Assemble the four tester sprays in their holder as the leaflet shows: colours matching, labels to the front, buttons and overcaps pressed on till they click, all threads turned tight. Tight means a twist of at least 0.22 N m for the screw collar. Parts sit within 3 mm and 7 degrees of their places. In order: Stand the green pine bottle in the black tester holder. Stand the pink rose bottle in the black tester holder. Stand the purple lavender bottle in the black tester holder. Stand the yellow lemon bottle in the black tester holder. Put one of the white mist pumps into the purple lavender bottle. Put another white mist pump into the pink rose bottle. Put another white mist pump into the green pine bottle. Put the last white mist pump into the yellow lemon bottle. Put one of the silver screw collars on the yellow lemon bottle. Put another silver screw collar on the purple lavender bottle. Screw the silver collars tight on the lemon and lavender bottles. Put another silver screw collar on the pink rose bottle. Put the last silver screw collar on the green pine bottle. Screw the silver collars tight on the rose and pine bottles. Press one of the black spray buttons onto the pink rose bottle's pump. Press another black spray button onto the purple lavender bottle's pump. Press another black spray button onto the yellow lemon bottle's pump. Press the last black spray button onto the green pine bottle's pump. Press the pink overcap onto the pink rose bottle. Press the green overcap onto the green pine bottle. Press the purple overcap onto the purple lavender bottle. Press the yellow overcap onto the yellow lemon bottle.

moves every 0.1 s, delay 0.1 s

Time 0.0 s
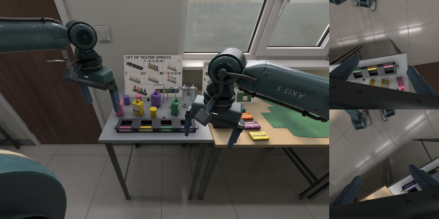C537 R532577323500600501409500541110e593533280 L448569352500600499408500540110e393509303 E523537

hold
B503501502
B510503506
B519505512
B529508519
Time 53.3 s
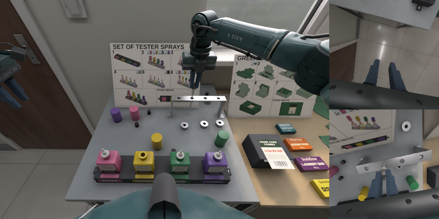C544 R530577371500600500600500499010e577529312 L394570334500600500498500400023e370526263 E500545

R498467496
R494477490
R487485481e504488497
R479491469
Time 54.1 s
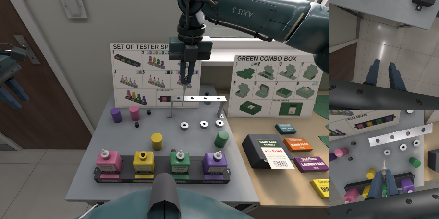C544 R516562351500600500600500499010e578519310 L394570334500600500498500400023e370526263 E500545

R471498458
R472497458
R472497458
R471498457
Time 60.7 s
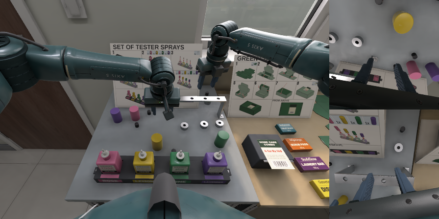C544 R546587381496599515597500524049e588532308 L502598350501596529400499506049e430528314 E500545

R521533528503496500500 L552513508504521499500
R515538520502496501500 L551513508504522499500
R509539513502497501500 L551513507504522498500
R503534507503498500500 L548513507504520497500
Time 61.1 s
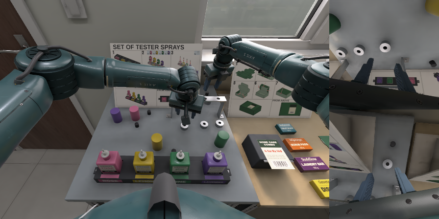C544 R556600393494598517595501530049e580541311 L525604353513594532408499539049e448534316 E500545

R500526503 L542514506503518497500
R500516501501499500500 L531515505503514498500
R499508500 L517516503502509499500
L505513502501504499500
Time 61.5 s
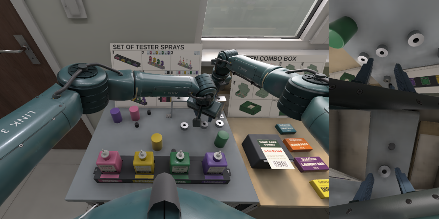C544 R558612395493598519595500533049e577547311 L544610355525592531422500563049e461542313 E500545

L500506501
L499502501
hold
hold
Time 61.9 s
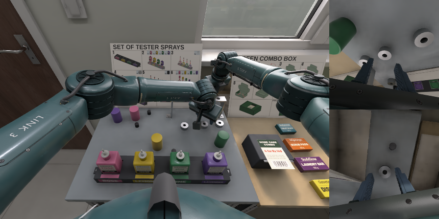C544 R557613395493598520594500533049e576547312 L545614355527591531424500565049e463544313 E500545

R500510499 L499510499
R501520498 L499519497
R501521498 L500519498
R500515500 L500514499
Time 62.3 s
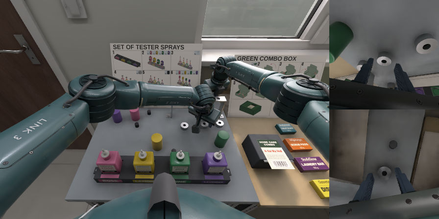C544 R558618394493598520594500533049e576549311 L545619355527591531424500565049e463547312 E500545

R500508500 L500507500
hold
L500500500
hold
R500500500500501500460 L500500500500500500460
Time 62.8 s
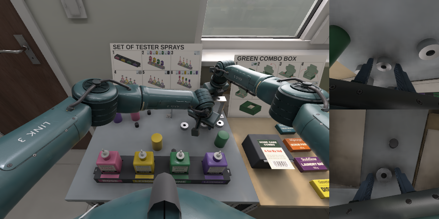C544 R558621395493598520594500533049e574552311 L545622355527591531424500565049e464549312 E500545

R500500500500501500460 L500500500500500500460
R500500500500500500460 L500500500500500500460
R500500500500500500465 L500500500500500500464
hold
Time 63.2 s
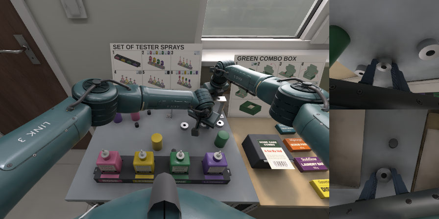C544 R558621395493598520595500532033e574552311 L545622355527591531424500565033e464549312 E500545

hold
L500498500
L499491500500496500500
L497482500500490500500
L492477496500478500500
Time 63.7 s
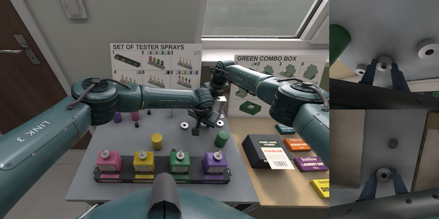C544 R558621394493598520595500532033e574552311 L545620355526591532423500563033e463548312 E500545

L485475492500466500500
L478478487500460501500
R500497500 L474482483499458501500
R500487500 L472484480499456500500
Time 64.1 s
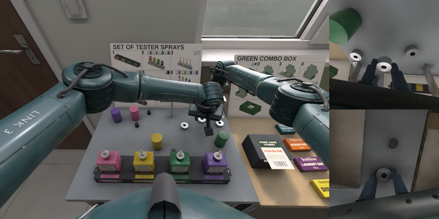C544 R558621395493598520595500532033e574552311 L540611352513591539405500531033e463539313 E500545

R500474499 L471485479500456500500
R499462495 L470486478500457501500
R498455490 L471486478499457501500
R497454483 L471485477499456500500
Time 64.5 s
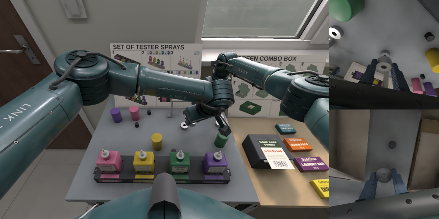C544 R557611394494598520595500532033e580546311 L526603343483591538409500458033e463534313 E500545

R495459476499497500500 L472486477499457500500
R493465470499485500500 L473486476499457500500
R491472466499471501500e528484485 L474485476499457501500e490485501
R490477462499462501500 L474485475499456501500e488474500
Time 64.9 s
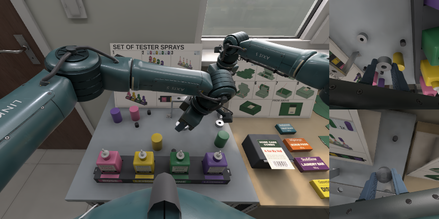C544 R555592384492598519591499541033e593536306 L513596333464591519454501411033e459533314 E500545

R490483460499460501500 L475486475500457500500e481476500
R490487458499459501500 L475486475499457500500e477479500
R490490457499457500500 L476485475499456500500e472483500
R490493456499457500500 L477485476499456500500e465487499
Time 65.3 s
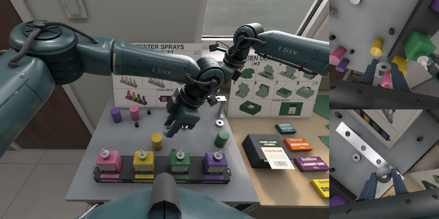C544 R551583366482598512553500585033e604532299 L502590322460591493518501402033e451522314 E500545

R490495455499458501500 L478485476499456500500
R490496455499458501500 L478485476499456499500
R491497456499458500500 L479486477499458499500
R491497455499457500500 L481490480499462500500
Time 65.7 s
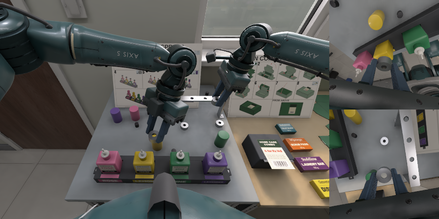C544 R546581347479598499492499600033e610532294 L491583311473592470575501434033e434517313 E500545

R492496456499458500500 L485495484499469500500
R493496456499458500500 L490502490499478500500e474504493
R492496456499458501500 L495507495500487500500e486507497
R492497457498458501500 L499506498500495500500
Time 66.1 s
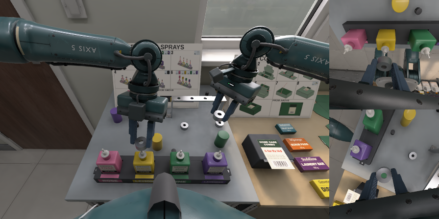C544 R543579328485598487434499575033e612533292 L484581304490591461597500476033e418516309 E500545

R493497458499459500500
R494499462499463500500e496498504
R495503470499470500500e496497504
R497508481499479500500e496502504
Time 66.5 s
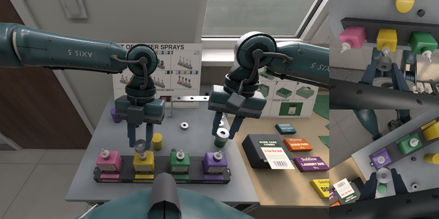C544 R539578309495598480403500524033e612533292 L484583304492591460598500481033e417517309 E500545

R499510491500489500500
R500507497500495500500
L500500500
hold
